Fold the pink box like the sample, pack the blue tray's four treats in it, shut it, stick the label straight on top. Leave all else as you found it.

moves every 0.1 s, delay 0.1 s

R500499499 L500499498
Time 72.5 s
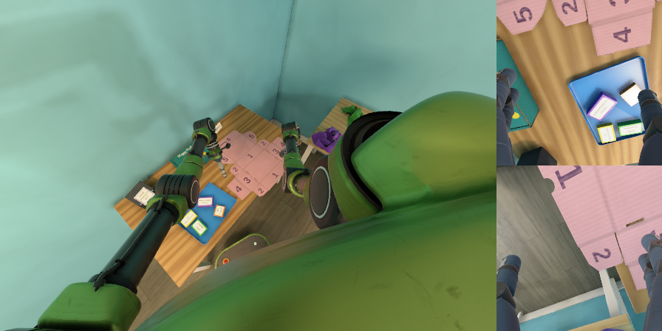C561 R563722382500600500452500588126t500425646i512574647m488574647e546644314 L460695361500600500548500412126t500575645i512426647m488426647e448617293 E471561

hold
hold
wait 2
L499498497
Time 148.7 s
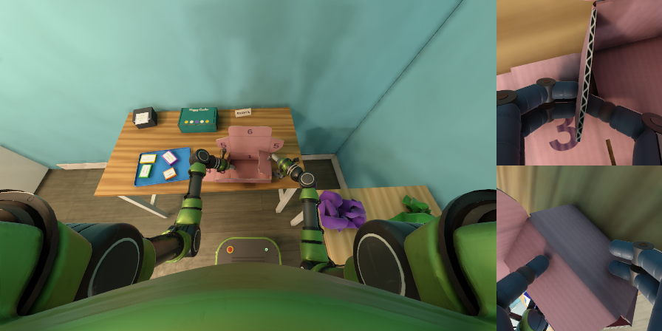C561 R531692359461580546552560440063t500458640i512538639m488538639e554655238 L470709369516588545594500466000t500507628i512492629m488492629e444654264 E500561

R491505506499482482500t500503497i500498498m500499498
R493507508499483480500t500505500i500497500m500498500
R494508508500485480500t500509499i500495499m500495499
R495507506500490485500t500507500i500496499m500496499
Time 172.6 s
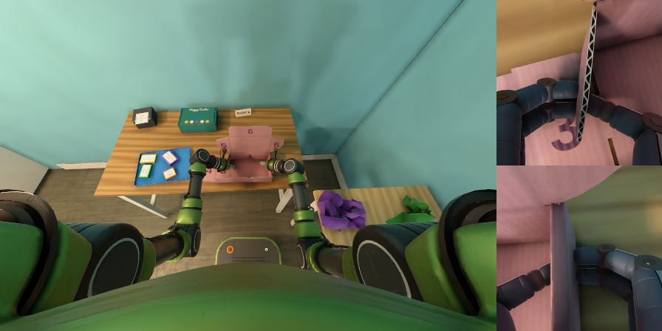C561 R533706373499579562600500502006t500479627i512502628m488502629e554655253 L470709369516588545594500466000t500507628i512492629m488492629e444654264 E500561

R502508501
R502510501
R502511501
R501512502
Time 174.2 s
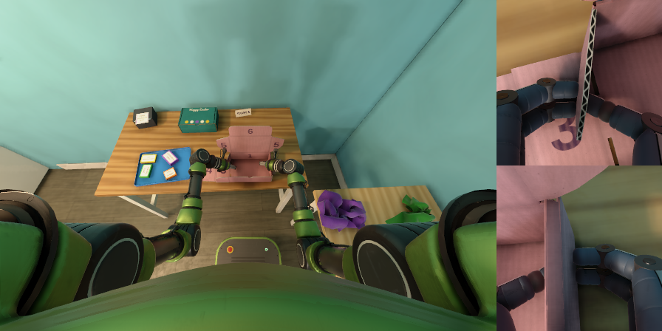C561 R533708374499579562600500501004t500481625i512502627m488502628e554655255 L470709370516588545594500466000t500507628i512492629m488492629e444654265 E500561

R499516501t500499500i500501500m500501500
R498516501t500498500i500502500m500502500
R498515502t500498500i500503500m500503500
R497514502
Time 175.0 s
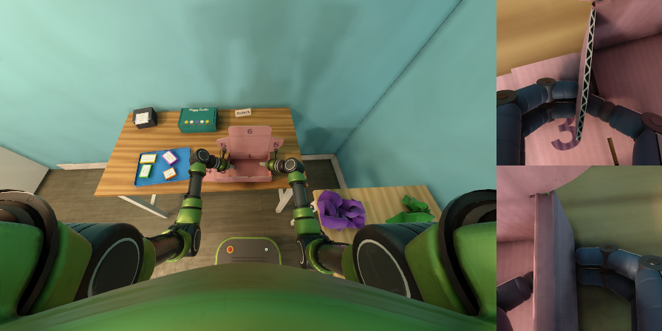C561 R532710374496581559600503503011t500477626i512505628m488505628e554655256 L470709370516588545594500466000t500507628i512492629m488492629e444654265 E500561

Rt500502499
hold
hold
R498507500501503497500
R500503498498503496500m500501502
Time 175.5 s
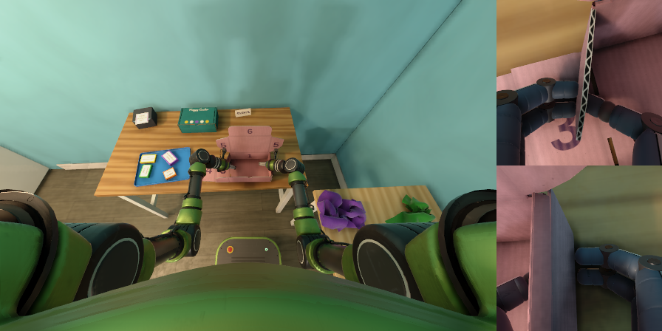C561 R532710374496580559600503503010t500477625i512505628m488504627e554655256 L470709369516588545594500466000t500507628i512492629m488492629e444654265 E500561

R501500497495503496500t500502500
R501497495492503496500
R501495492487503497500
R501495489484502497500t500503499
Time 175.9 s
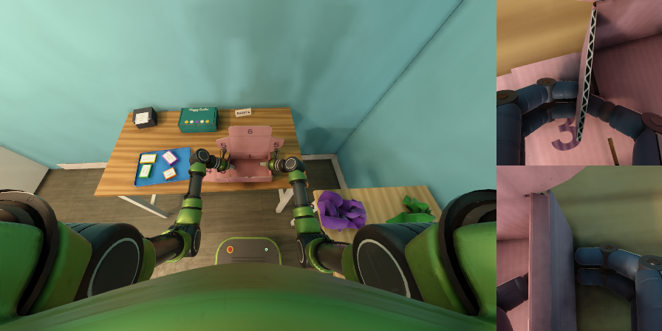C561 R533709372498584554600501502011t500477626i512505628m488505629e554654257 L470709369516588545594500466000t500507628i512492629m488492629e444654264 E500561

R501495487482502498500
R501496487482501498500m500500499
R501496490486503494500
R501496494492504490500t500503498
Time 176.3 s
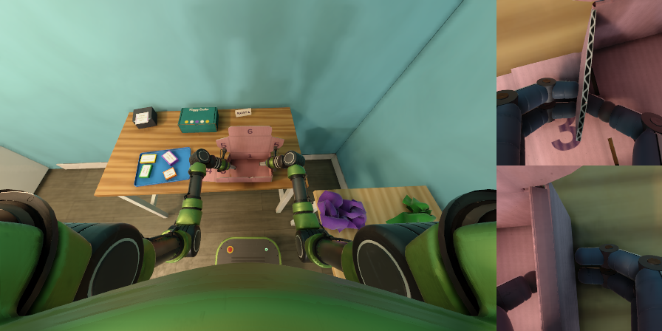C561 R533708368500593537600499500011t500477626i512505628m488505629e554654262 L470709369516588545594500466000t500507628i512492629m488492629e444654264 E500561

R501496496496505486500
R501496497500505485500
R501497498507505488500
R502499498514503493500
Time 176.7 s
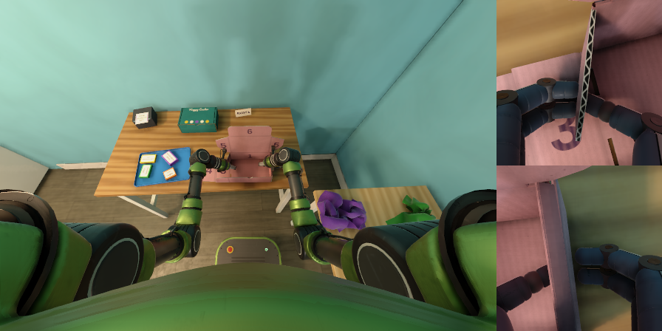C561 R533707367516593533599485495010t500477625i512505628m488505628e553654261 L470709368516588545594500466000t500507628i512492629m488492629e444654264 E500561

R502500498514501497500
hold
R501499500
Rt500497503i500499503m500499502
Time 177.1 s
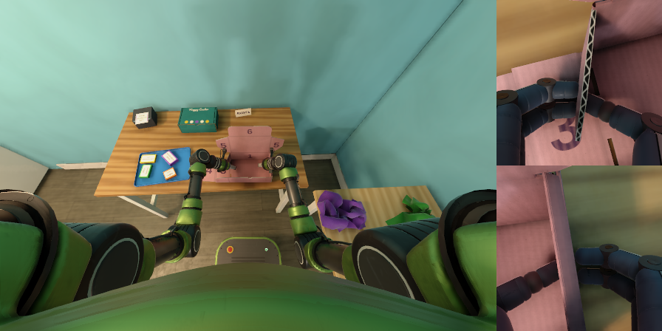C561 R534707367520588544598482491010t500477625i512505628m488505628e553655256 L470709369516588545594500466000t500507628i512492629m488492629e444654264 E500561

R501500500t500500502i500501502m500500501
Rt500506499i500497499m500496498
Rt500513494i500493495m500493495
Rt500514493i500492494m500492495
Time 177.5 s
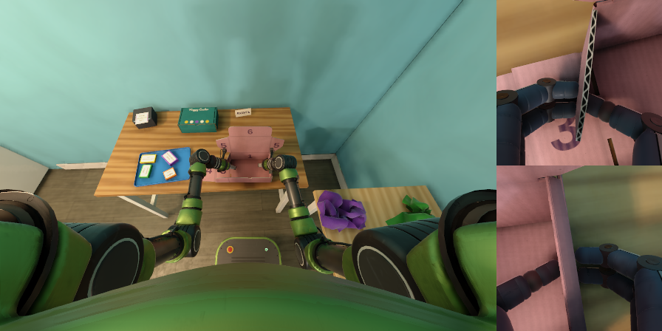C561 R534707367520587545598482492009t500477627i512504629m488503628e553655255 L470709369516588545594500466000t500507628i512492629m488492629e444654264 E500561

Rt500514493i500492496m500492496
Rt500512494m500493497
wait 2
R502502500t500512494
R502504500501500500500m500493496
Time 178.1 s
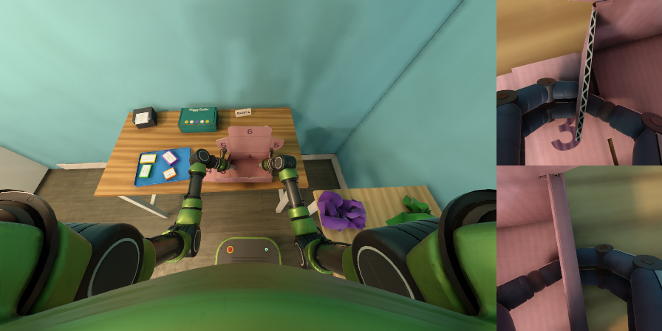C561 R534707367520587545598482492004t500480626i512501627m488501627e553655255 L470709369516588545594500466000t500507628i512493629m488492629e444654264 E500561

R502506500502500500500
R502507500
R501507501502500500500
R501509501502500500500
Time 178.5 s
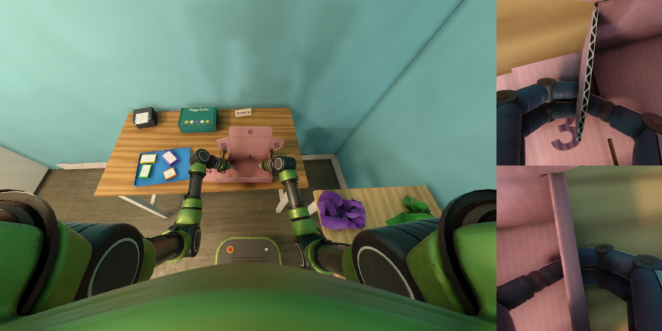C561 R534708368520586546598482491003t500480626i512501627m488500627e553655255 L470709369516588545594500466000t500507628i512493629m488492629e444654264 E500561

R501511501502500500500
R502513501502500500500
R502514501502500500500
R502515501
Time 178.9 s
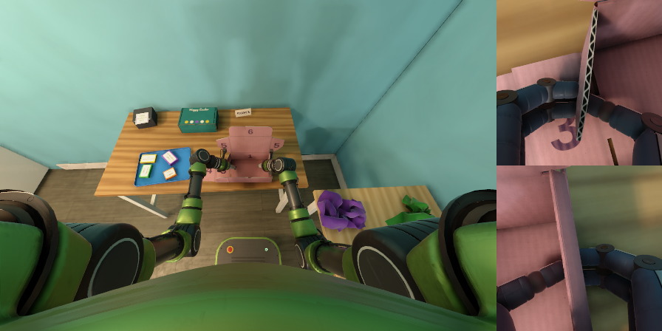C561 R533709368519585549598483491003t500481624i512502627m488501627e553655255 L470709369516588545594500466000t500507628i512493629m488492629e444654265 E500561

R502517501502500499500
R502518501
Lt500491494i500507497
R503518500
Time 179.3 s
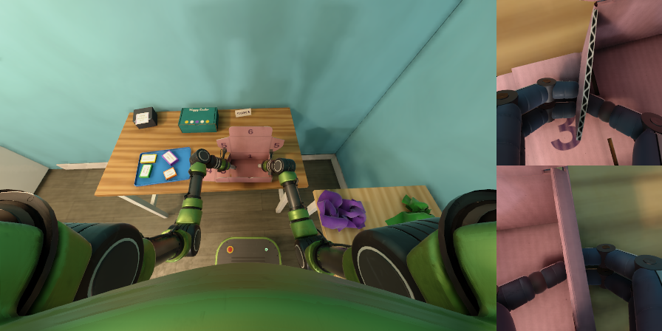C561 R533709369520584550598483490003t500483623i512503627m488502627e554655255 L470709370516588545594500466000t500507628i512492629m488492629e444654266 E500561

hold
hold
hold
R503514500500499500500 L500505499t500495497i500504498m500503499
R504511499499499500500 L500504499t500499500i500501500m500501500
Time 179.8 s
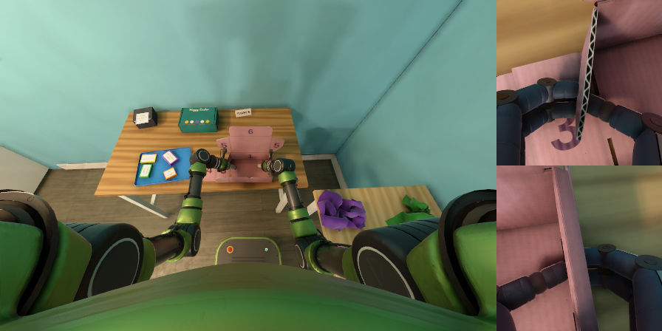C561 R533709369520585549598483490002t500483622i512503627m488503627e554655255 L471709370517588545594500466000t500507628i512493630m488492629e445654265 E500561

R504508499 L500502499t500502500i500499500m500499500
R504505499498500500500 L500500498t500501500
R504503499498500500500 L500495498t500501499i500498500m500498500
R504500499497500500500 L500488497i500499500
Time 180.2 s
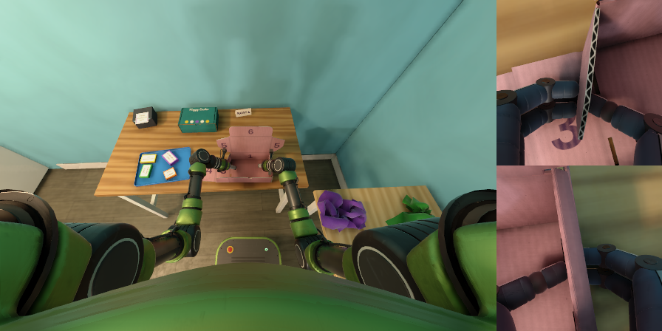C561 R534709368520586547598483490003t500483623i512503628m488503628e554655255 L470709368517588544594499466001t500510629i512491630m488491629e445654264 E500561

R503500498 L501473494t500508500i500492500m500491501
L501459489t500507500i500495500m500493501
L502450484t500508501i500493501m500493501
L504448479501499499500t500504501m500497501
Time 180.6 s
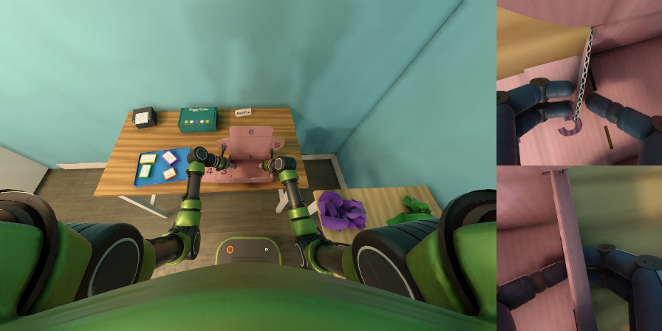C561 R534708367520587546598482491003t500483624i512503628m488503629e553655254 L470699365517588544594499466015t500516629i512486630m488484630e444654260 E500561

L512457467503496495500
L522470455506493490500
L530481445508491487500
L535488440510490485500
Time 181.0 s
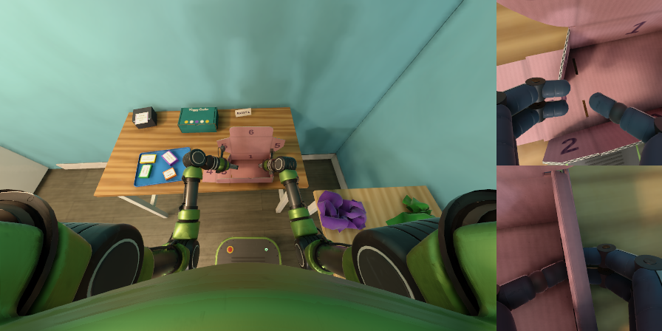C561 R534709367520587546598482491003t500483624i512503629m488503629e553655254 L476687353521584549596493472019t500518629i512483631m488482631e444655246 E500561

L538492439510490484500
L540495441511491483500
L545501452512495482500
Rt500510497i500490495m500489493 L549508463514498481500
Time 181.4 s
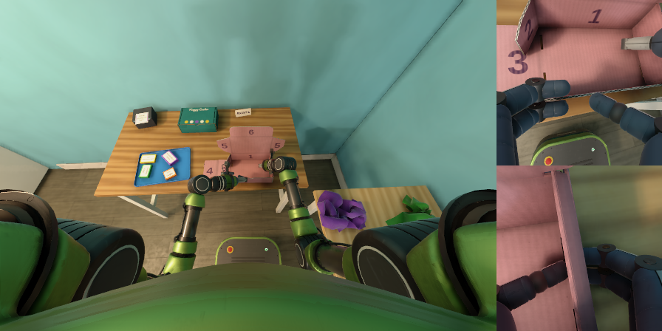C561 R534709367520587546598482491003t500483624i512503629m488503629e553655255 L489685336529574561596479479019t500518629i512483631m488482631e439651221 E500561

L553515472515501480500
L555519477515502480500
L557522484513503482500
L559523491511502485500
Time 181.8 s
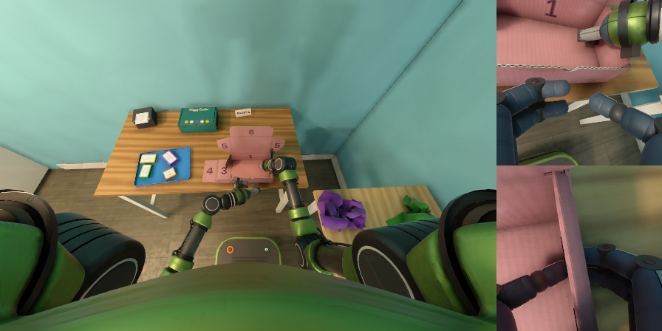C561 R534708367520587546598482491003t500483625i512503629m488503630e553655255 L507689329545555571589463473019t500518629i512483631m488482631e430649217 E500561

L560524502
L559524511
L549519519
L535514522
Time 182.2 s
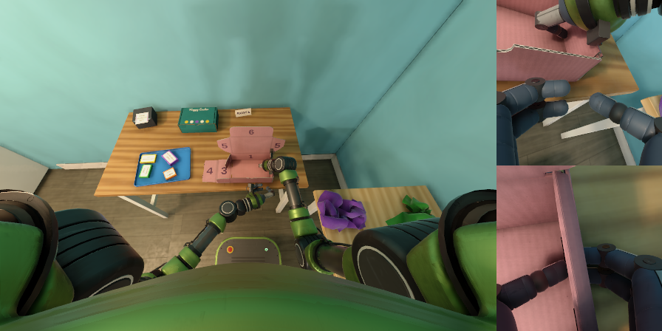C561 R534708367520587546598482491003t500483625i512503629m488503630e553655255 L525696331549547573585458470019t500518629i512483631m488482631e431653231 E500561

L520508519
L509503513
L503501509
L501500507
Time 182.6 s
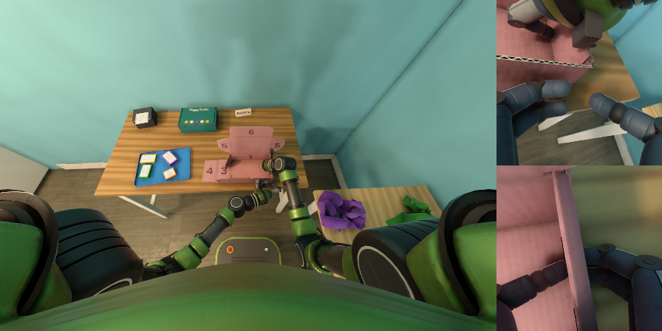C561 R534708367520587546598482491003t500483625i512503629m488503630e553655255 L530698336549547573585457470019t500518629i512483631m488482631e435654236 E500561

L500500506
L500500506
L500499507
L501499507
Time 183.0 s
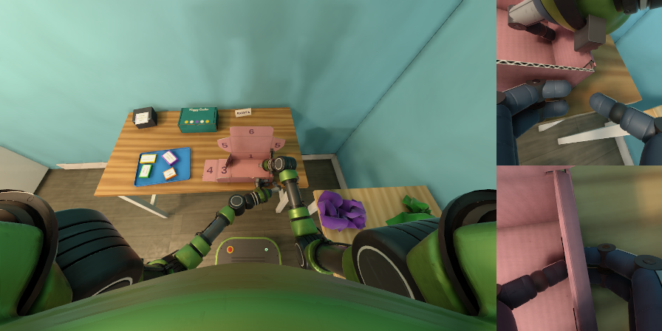C561 R534708368520586546598482491003t500483625i512503630m488503630e553655255 L530698338549547573585457470018t500518629i512484630m488482631e437654237 E500561

L501499506
hold
Li500499501
hold
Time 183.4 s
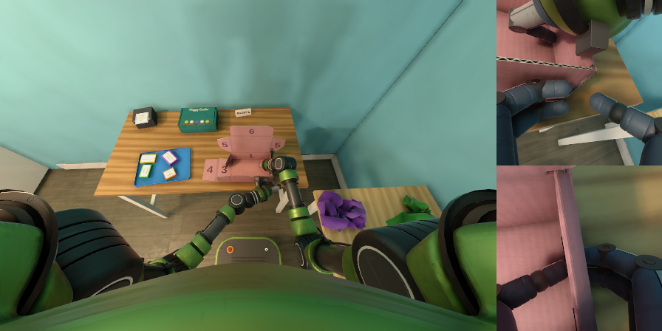C561 R534708368520586546598482490003t500483625i512503630m488503630e553655255 L530698339549547573586458470019t500518629i512483630m488482631e437654238 E500561

hold
R500504498500499500500
R500507498501499500500
R500509499502499500500
R500511499
R500513499502500500500 Li500499501
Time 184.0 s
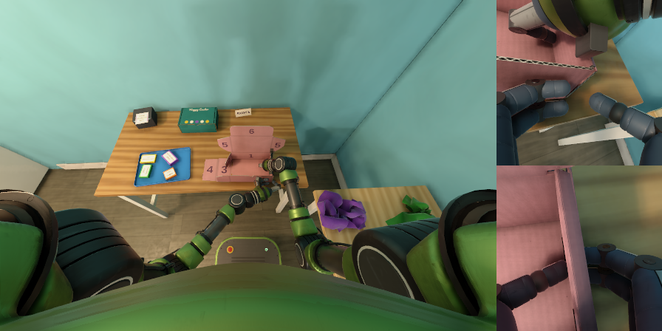C561 R534709368520586548598483491003t500483625i512503629m488503629e553655255 L530698339549547573586457470019t500518629i512483631m488482631e437654238 E500561

R500515499
R500516499502500499500
R500518499
hold
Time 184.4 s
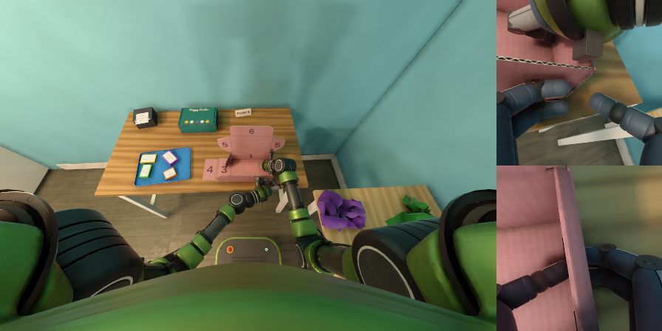C561 R534709369520584550598483490002t500484624i512504629m488504629e554655255 L530698340549547573585457470019t500518629i512482631m488482631e438654239 E500561

hold
L500500502500501500500
hold
hold
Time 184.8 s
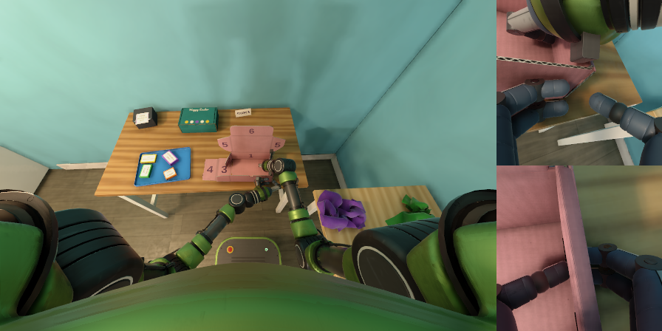C561 R534709369520584550598483490002t500485623i512504629m488504628e553655255 L530698340550547573585457470019t500518629i512482631m488482631e438654239 E500561

hold
L497499488
L490496476i500501500
L474490468i500501499
R500516499501499500500 L457483471t500501500i500500499
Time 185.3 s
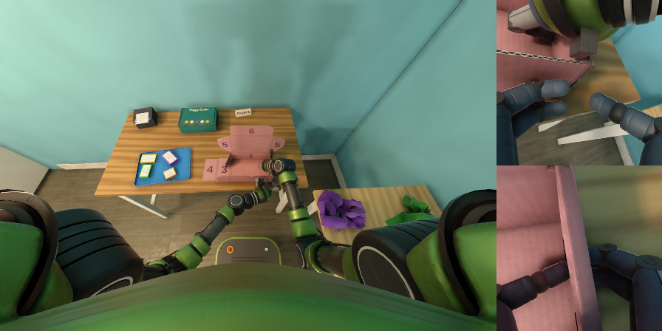C561 R534709369520584550598483490002t500485623i512504629m488504628e553655255 L528697335550547573585457469019t500518629i512482631m488482631e433653234 E500561

R500516499504499500500 L445479482497500504500
R500516499506498501500 L441477494494499508500t500502500i500497500m500498500
R501517500508498501500 L441477506490498513500
R501517500510498502500 L442479513487496517500t500503500i500497500m500497500
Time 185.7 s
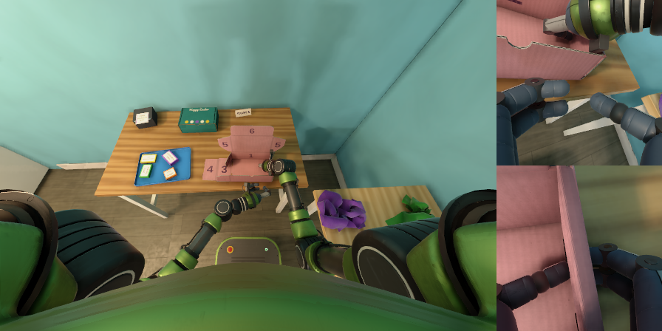C561 R534709370519583553598484489002t500485623i512505630m488504629e554655254 L512691329548551571587460470021t500520630i512481631m488482631e431650221 E500561

R501516500510497502500 L442481519485496520500
R501515500510497502500 L444483520485495520500
R501515500510497501500 L458488516488496515500
R501515500510498501500t500506499i500487493m500489496 L475494510
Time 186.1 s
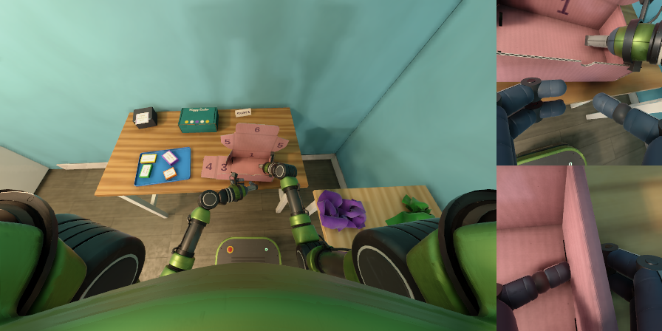C561 R534710370517577561599487490002t500486622i512505630m488504628e554655249 L494685334534569564594474478026t500522630i512479631m488479631e437651220 E500561

hold
L497500503499499502500
R500515500504499500500
hold
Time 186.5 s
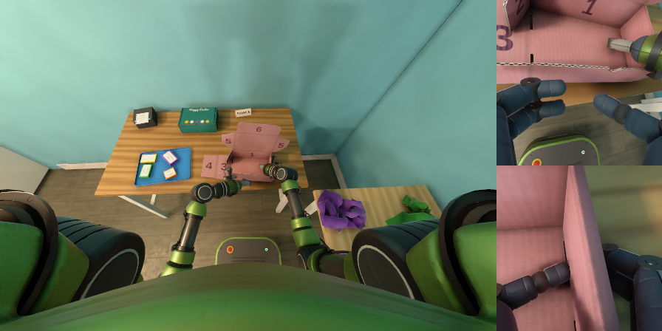C561 R534710370516575565599488490002t500485623i512505631m488504627e555655248 L490684335529573562596479481026t500522630i512479631m488479631e438651221 E500561

hold
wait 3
L500501503
hold
hold
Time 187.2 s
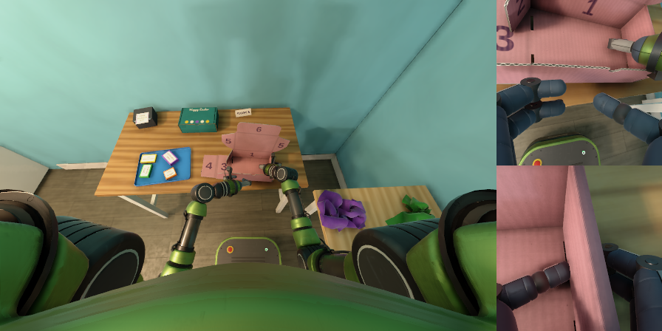C561 R534710370516575565599488490002t500485623i512505631m488504627e555655248 L490684336528573562596479481026t500522630i512479631m488479631e438651221 E500561

L501501503
hold
L501501502
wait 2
R500514500500499500500
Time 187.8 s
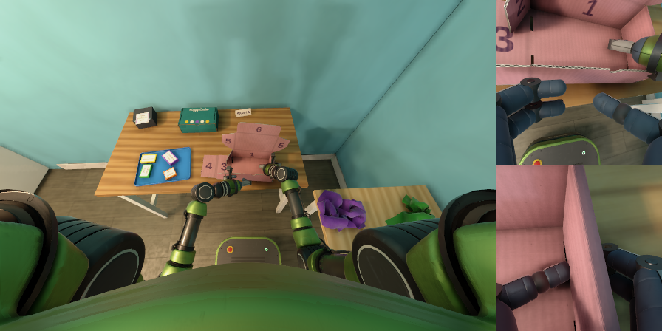C561 R534710370516575565599488490002t500485623i512505631m488504627e555655248 L490684336528573562596479481026t500522630i512479631m488479631e438651221 E500561

R501512500496500500500
R501511499492501500500
R501509499489501500500
R501508499486501500500
